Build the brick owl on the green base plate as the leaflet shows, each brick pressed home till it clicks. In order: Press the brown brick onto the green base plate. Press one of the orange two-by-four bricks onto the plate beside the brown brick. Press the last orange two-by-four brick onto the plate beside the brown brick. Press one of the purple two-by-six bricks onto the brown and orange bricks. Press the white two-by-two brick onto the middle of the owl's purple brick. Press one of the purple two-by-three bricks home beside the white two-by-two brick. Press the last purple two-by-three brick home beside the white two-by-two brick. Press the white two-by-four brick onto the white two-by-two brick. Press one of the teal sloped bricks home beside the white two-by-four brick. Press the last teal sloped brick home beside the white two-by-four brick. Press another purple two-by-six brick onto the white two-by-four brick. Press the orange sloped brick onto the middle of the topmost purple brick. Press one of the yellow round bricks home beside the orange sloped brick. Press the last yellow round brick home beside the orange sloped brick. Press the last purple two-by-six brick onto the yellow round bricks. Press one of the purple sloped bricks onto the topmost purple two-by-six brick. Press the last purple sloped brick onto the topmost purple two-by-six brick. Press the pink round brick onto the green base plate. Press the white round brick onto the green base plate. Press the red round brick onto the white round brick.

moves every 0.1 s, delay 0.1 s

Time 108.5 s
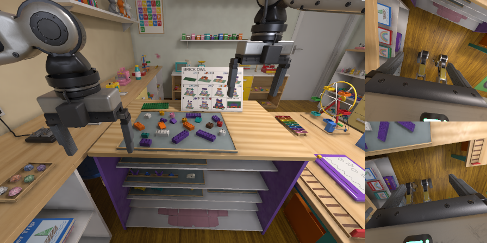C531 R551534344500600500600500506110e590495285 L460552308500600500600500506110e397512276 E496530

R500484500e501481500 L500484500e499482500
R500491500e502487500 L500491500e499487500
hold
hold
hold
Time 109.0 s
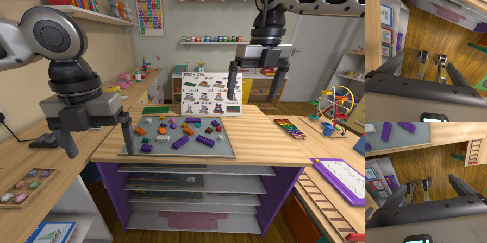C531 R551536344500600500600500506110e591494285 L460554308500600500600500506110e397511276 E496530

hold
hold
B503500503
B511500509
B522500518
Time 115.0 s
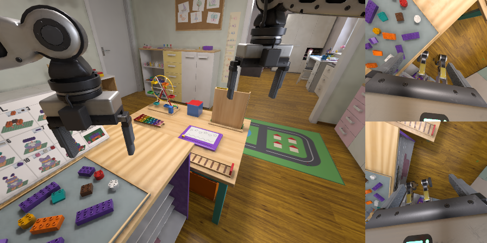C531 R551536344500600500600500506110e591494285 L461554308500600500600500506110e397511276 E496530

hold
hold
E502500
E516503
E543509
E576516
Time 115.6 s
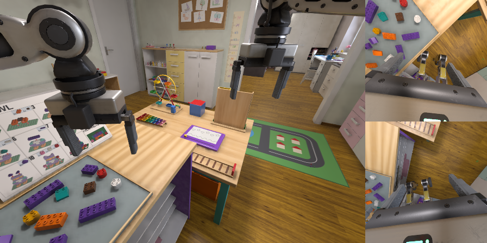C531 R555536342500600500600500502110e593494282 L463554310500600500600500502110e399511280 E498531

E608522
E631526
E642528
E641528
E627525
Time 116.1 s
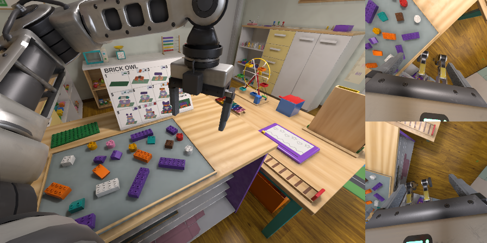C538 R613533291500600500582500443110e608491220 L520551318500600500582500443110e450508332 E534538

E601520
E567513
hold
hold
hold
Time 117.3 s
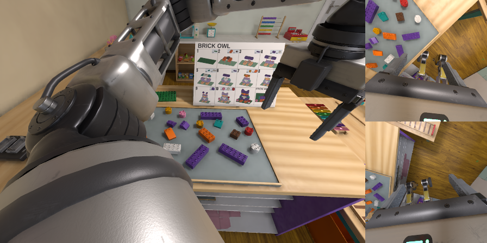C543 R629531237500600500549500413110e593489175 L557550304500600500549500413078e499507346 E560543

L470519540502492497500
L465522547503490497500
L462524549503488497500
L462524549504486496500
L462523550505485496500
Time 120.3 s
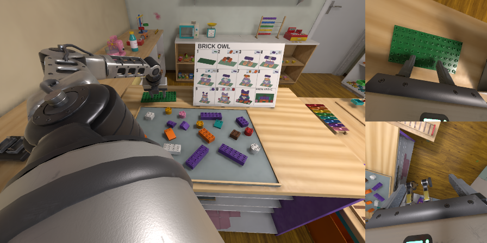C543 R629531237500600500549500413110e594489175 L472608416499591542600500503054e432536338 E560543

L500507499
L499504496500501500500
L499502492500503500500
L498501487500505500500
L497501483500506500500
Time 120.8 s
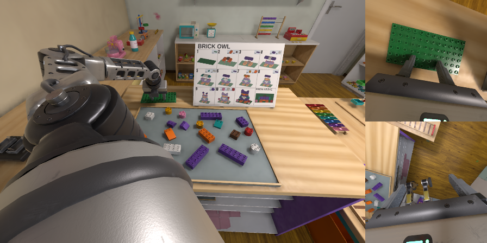C543 R629532237500600500549500413110e594489175 L472611414500590543600500500054e432536337 E560543

L497502485500504500500
L498501490500503500500
L499499495e495504495
L500495499
L500487500
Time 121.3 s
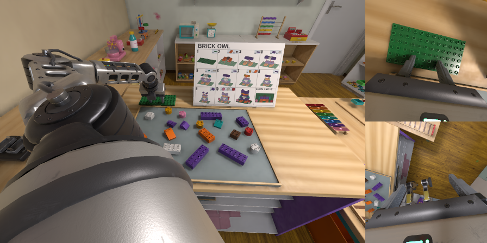C543 R629531237500600500549500413110e594489175 L471610408503590543600500494054e426537332 E560543

L500482500
L500488500
L500496500
hold
hold
L502493499499500500490
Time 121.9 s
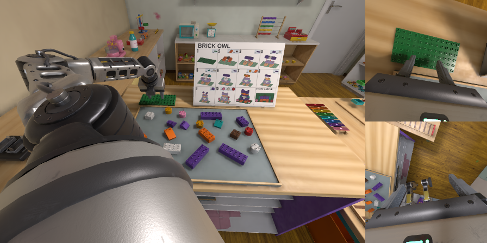C543 R629531237500600500549500413110e594489175 L471604408503590543600500494054e425537331 E560543

L507485496499501500500
L520482486498503500500
L534484477497505500500
L545491471495508501500e510499510
L550498467493510501500e516500515
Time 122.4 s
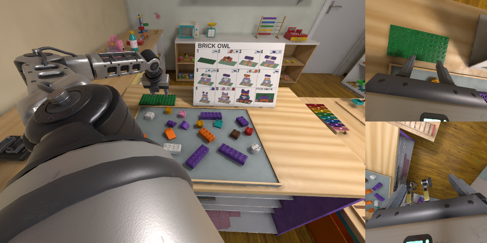C543 R629531237500600500549500413110e594489175 L479597403504592540599500490054e425536331 E560543

L552502465492511501500
L552503464492512502500
L551504464492513503500
L551503464491513503500
L551503464491513503500
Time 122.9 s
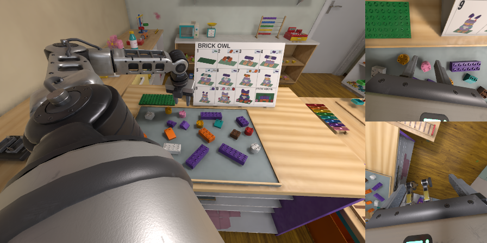C543 R629531237500600500549500413110e594489175 L507598383508596526595501469044e437533341 E560543

L550503464491513503500
L550503464492513503500
Re500500499 L551502465492513503500e551490515
L550503465493512504500e556491512
L549502466495510504500e555492507
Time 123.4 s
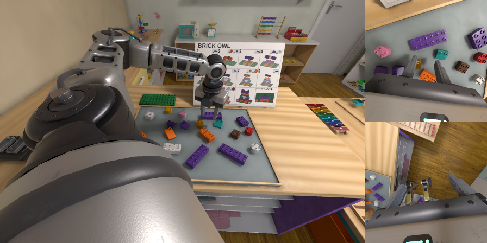C543 R629531237500600500549500413110e594489175 L535599363505600508584500446044e462529352 E560543

L543505469495508503500
L536504475496506502500
L525505483498504501500
L515505490
L506503496
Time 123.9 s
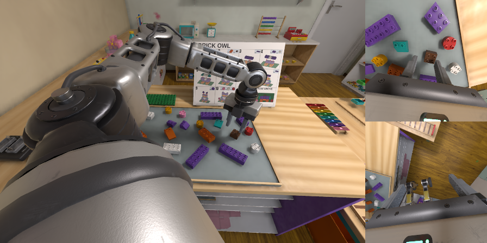C543 R629531237500600500549500413110e593489175 L556601348500600500576501435044e487527353 E560543

L502501499
hold
L500500500
L500501500
L500509500
L500516500
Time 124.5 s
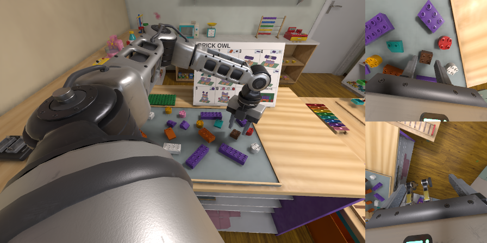C543 R629531237500600500549500413110e594489175 L558603347500600500576500435044e488528353 E560543

L499515500500501500500
L500510500
L500505500
hold
hold
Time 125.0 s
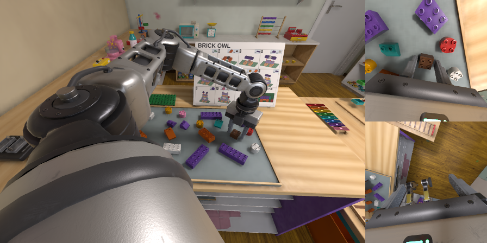C543 R629531237500600500549500413110e594489175 L558609347500600500575500434044e489530352 E560543

L500500500500500500460
L500500500500500500460
L500500500500500500467
hold
L500498500
L500491500
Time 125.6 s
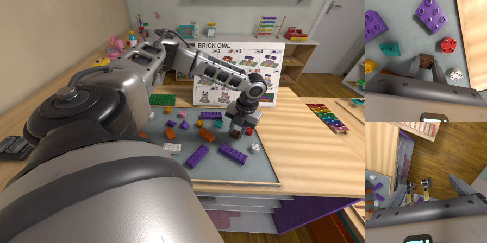C543 R629531237500600500549500413110e594489175 L558609347500600500575500434031e489530352 E560543

L497481502
L485473512500498500500e480489502
L471471524500495500500e467490502
L459481534499492500500e456494500
L451494540499491501500
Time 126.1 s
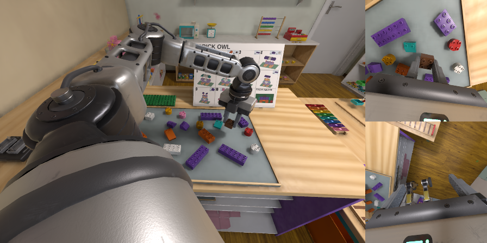C543 R629532237500600500549500413110e594489175 L549598354501600500579500438031e481527353 E560543

L448501542500489501500
L448503543501488501500
L448503543500487500500
L448503543500487500500
L448503543500486501500
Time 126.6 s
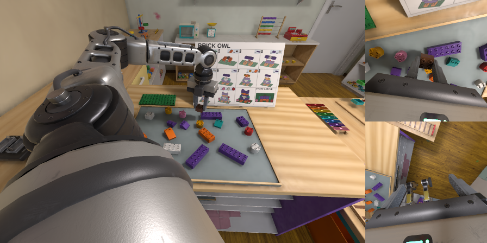C543 R629531237500600500549500413110e594489175 L521597378501600499590499457031e457529350 E560543

L448503542501486501500
L448503542501487500500
L448503543500487500500
L448503543500488500500
L450504542501489501500
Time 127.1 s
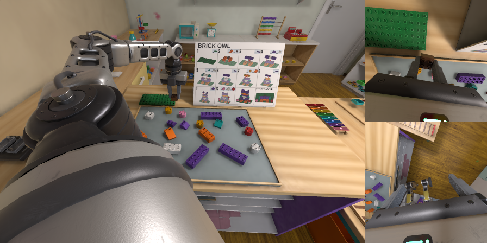C543 R629531237500600500549500413110e594489175 L492599402500600499598499481031e447532347 E560543

L454506538501491501500
L462510533501494500500
L475512522501497500500e520502508
L488512512501498501500e516501507
L496507505
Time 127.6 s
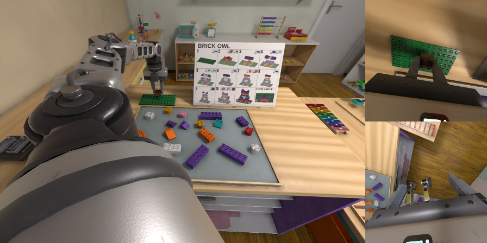C543 R629531237500600500549500413110e594489175 L472604418501600500600499494031e455533350 E560543

L500502502
hold
hold
L500506498
L500511497
L500509500
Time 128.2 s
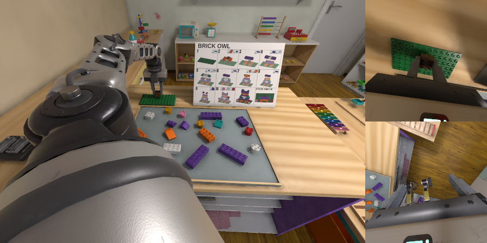C543 R629531237500600500549500413110e594489175 L472606419500600500600500494031e457533350 E560543

L501505503
L500502502
L499502499
L500501499
L502502501
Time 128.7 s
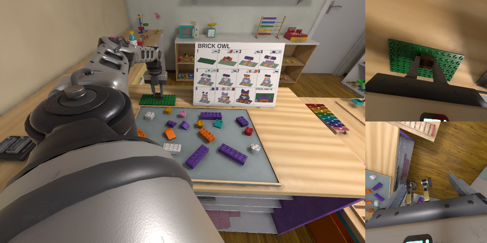C543 R629531237500600500549500413110e594489175 L471609419500600500600500494031e458534351 E560543

L502506501
L501510500
L500510500
L500508500499501500500
L500505500
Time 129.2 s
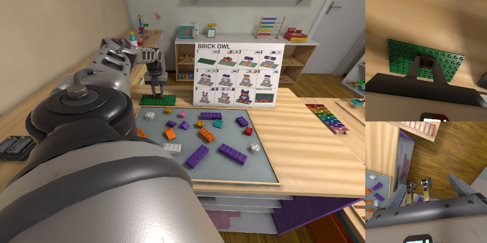C543 R629531237500600500549500413110e594489176 L472610420500600501600500495031e460535352 E560543

L501502500
L501501500
hold
L500501499
hold
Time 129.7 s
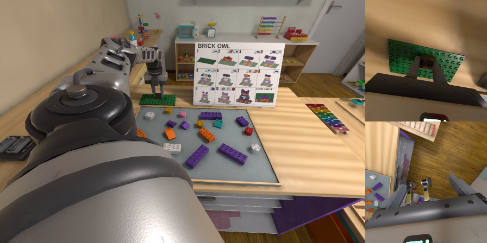C543 R629531237500600500549500413110e594489175 L472609419500600500600500494031e459535351 E560543

hold
L500501499500500500514
hold
hold
hold
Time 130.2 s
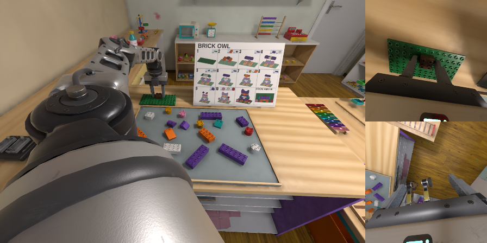C543 R629531237500600500549500413110e594489175 L472610419500600500600500494045e459534351 E560543

L500498500
L500492500
L502485498
L511482487499498500500
L520483475499495500500
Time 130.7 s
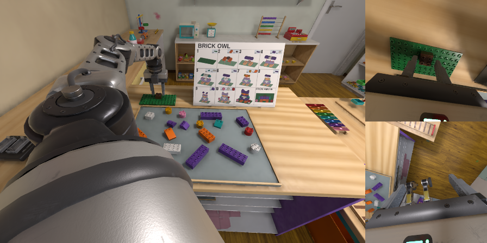C543 R629531237500600500549500413110e594489175 L473605418500600500600500494045e457533350 E560543

L527487465500492500500
L534493457500489500500
L539498452500487500500
L540500450500486500500
L539501450499485499500
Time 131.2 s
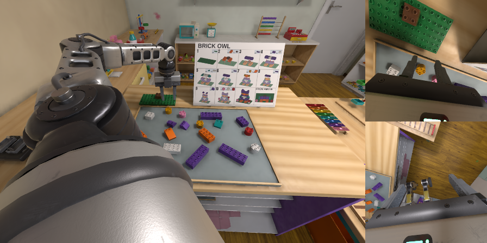C543 R629531237500600500549500413110e594489175 L490600396499600501599501513045e442532344 E560543

L539501450499484499500
L539501450499483500500
L540501450499484500500
L540501450499485500500
L539501450499486499500
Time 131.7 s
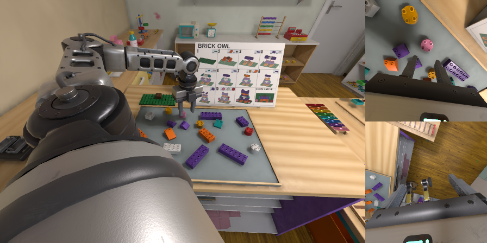C543 R629531237500600500549500413110e594489175 L511601369499600501591500542045e443532345 E560543

Re500500501 L536502454499488499500e525496511
L531503460499490500500
L524503471499493500500
L514506481
L507504491500499499500
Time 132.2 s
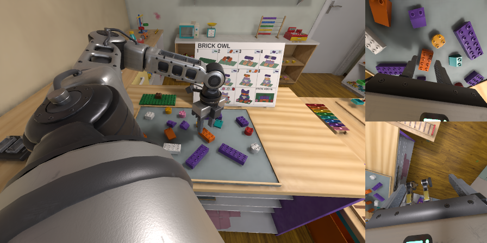C543 R629531237500600500549500413110e593489175 L527602348500600500582500557045e456530350 E560543

hold
L500500499
L500500500
hold
L500506500
L501514500
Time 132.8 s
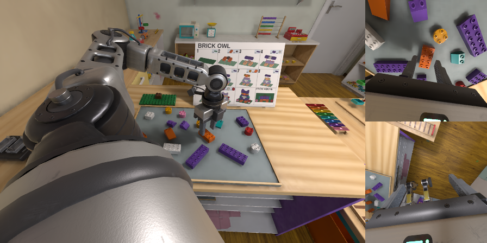C543 R629531237500600500549500413110e593489175 L528603346500600500582500558045e458530351 E560543

L501516500
L500512500
L500507500
hold
hold
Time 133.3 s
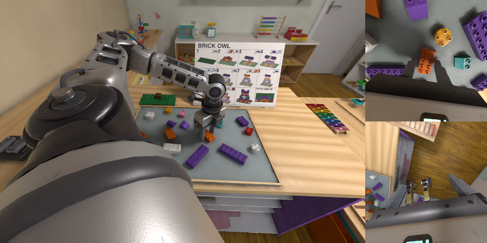C543 R629531237500600500549500413110e594489175 L528609346500600500582500558045e460531351 E560543

L500500500500500500460
L500500500500500500460
L500500500500500500469
hold
hold
L500495500
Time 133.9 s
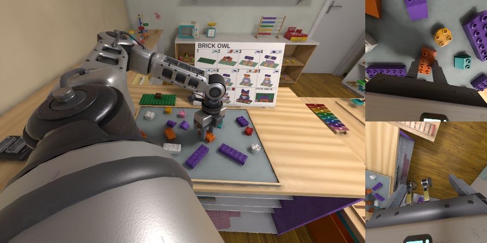C543 R629531237500600500549500413110e594489175 L528609346500600500582500558030e460531351 E560543

L500487500
L498473502
L495458505500501500500
L486456514500503501500
L473464526500506501500
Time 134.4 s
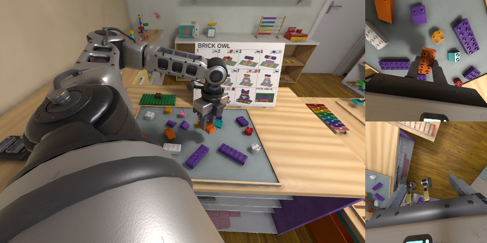C543 R629531237500600500549500413110e593489175 L527595348501600500582499557030e456530350 E560543

L463480536499509500500
L458497541500511500500
L457508543500513501500
L456511543500515501500e479508486
L456511542501515500500e483508488
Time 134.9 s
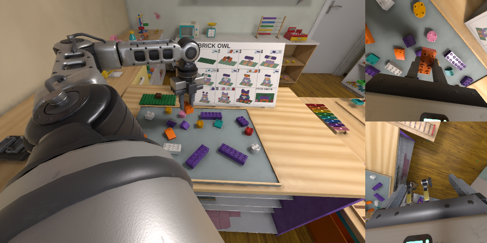C543 R629531237500600500549500413110e593489175 L506590369500600499592500539030e440532343 E560543

L457510542501515500500e488507491
L457510543501516500500
L457511543500516500500
L456510543500515501500
L457510543501513501500
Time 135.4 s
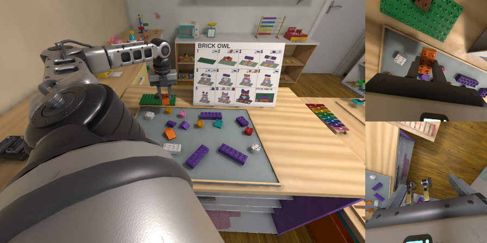C543 R629531237500600500549500413110e594489175 L482595392501600499599500511030e434535339 E560543

L461510539501511500500
L466511534501509500500
L475510526501506501500
L485508517501503501500
L494505509
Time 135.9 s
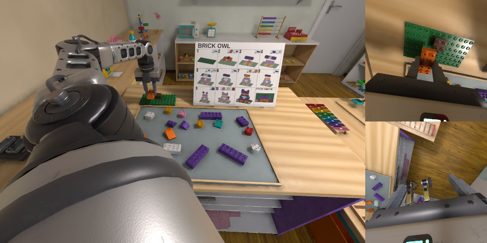C543 R629531237500600500549500413110e594489175 L464601410500600499600500495030e440533343 E560543

L498502503
hold
hold
L501507500
L501514500500501500500
L501514500
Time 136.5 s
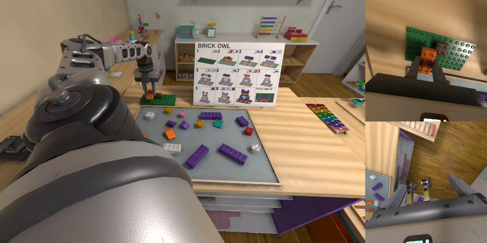C543 R629531237500600500549500413110e594489175 L463603412500600500600500495030e442533344 E560543

L502511500
L502508500
L501506500
L500503499
L499501497
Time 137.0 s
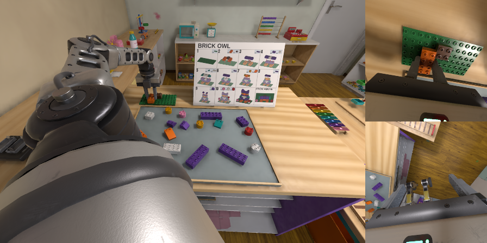C543 R629531237500600500549500413110e593489175 L464609412500600500600500494030e444533345 E560543

L500501499
L500502502
L500510503
L499517501
L499517501
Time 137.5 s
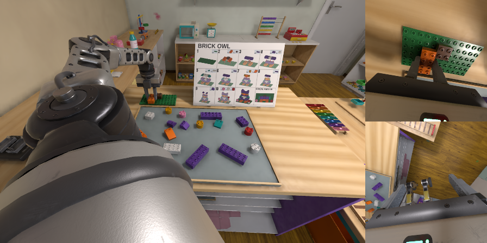C543 R629531237500600500549500413110e593489176 L464609412500600500600500494030e445533346 E560543

L499514500
L499509500
L499503500
L499502500
hold
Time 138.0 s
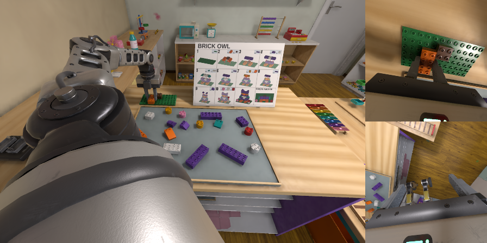C543 R629531237500600500549500413110e594489175 L464609412500600500600500494030e445533346 E560543

hold
hold
L499502500500500500514
hold
hold
hold
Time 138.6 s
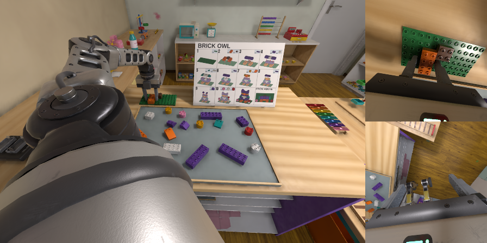C543 R629531237500600500549500413110e594489175 L463610412500600500600500494044e445533345 E560543

L500495500
L500487500
L500481488499497500500
L499480469499491500500
L498482454500485500500e454510466
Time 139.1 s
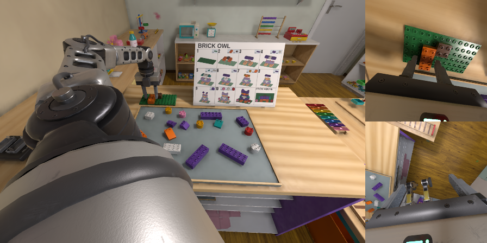C543 R629531237500600500549500413110e593489175 L463605410500600499600500496044e441533343 E560543

L497489444500480500500e455510461
L498494439500476500500e461509460
L497497438500473500500e465507457
L497497438499473500500e470505457
L498498438499474500500e475503458
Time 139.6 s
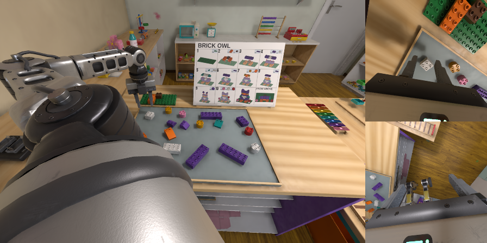C543 R629531237500600500549500413110e593489175 L462599380500600501594500534044e418538323 E560543

L498501440499476500500e479504458
L498504445499481499500
L499507457498487499500
L499511474498492500500
L500511487
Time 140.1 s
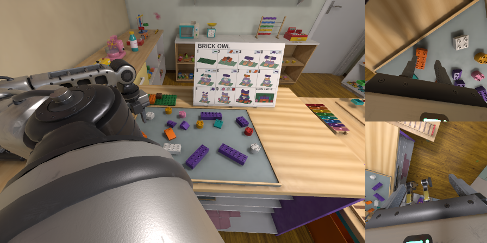C543 R629531237500600500549500413110e594489175 L460600351500600501574499567044e407539302 E560543

hold
hold
hold
L500509500
L500517499e500505500
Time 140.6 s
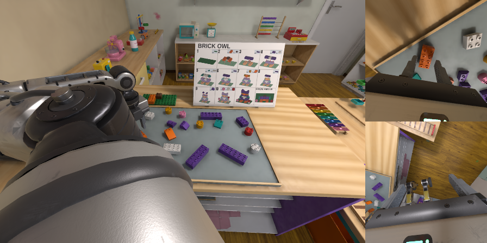C543 R629531237500600500549500413110e594489175 L460603347500600500572501569044e407539300 E560543

L500516499
L500510500
L500505500
hold
hold
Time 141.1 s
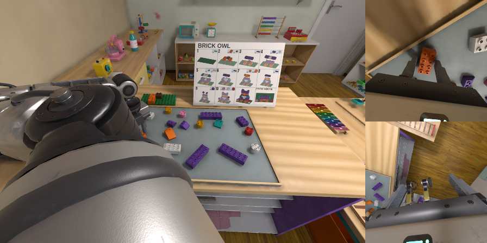C543 R629531237500600500549500413110e593489175 L460609347500600499572501569044e407540301 E560543

hold
L500500500500499500460
L500500500500499500460
L500500500500500500469
hold
L501495500
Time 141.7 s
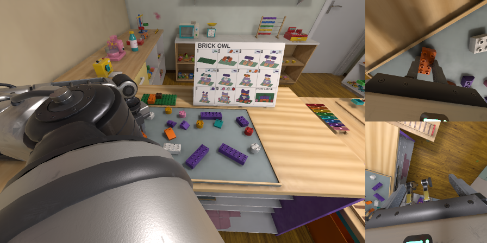C543 R629531237500600500549500413110e593489175 L460609347500600499572501570031e407540301 E560543

L501486500
L503480512500503500500
L509478531500509500500e509498527
L515482548500515500500e517501542
L518490557500521500500
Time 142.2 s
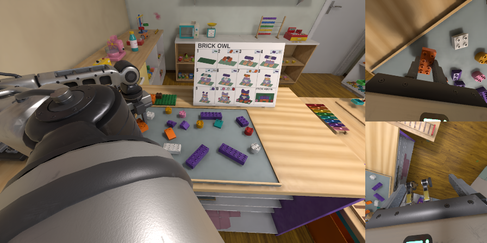C543 R629531237500600500549500413110e594489175 L463600356500600500578500563031e409539306 E560543

L519496561500525500500
L519498561501527500500
L518498561501527500500
L518499561501526500500
L517501558501523500500
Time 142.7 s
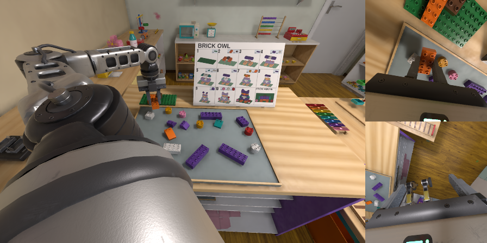C543 R629531237500600500549500413110e594489175 L474598389500600499598500520030e426536332 E560543

L516504553501519500500
L511508541501513500500
L506511525501507501500
L502510511501503501500
L500506504501501500500
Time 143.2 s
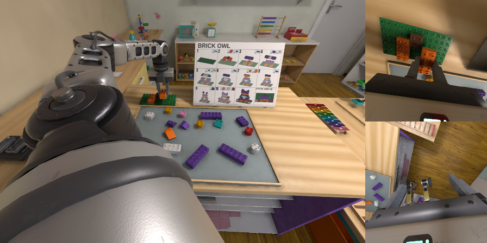C543 R629531237500600500549500413110e593489175 L481601410500600499600500494031e448532347 E560543

hold
hold
hold
L499507500
L498513500
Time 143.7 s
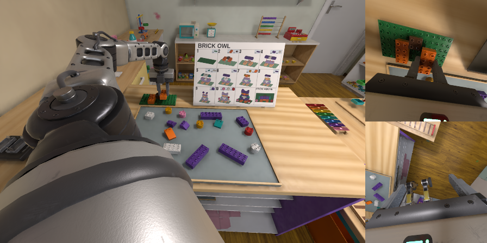C543 R629531237500600500549500413110e593489175 L480602411500600500600500494031e449532348 E560543

L498514499
L498511499
L499508499
L499506500
L500503502
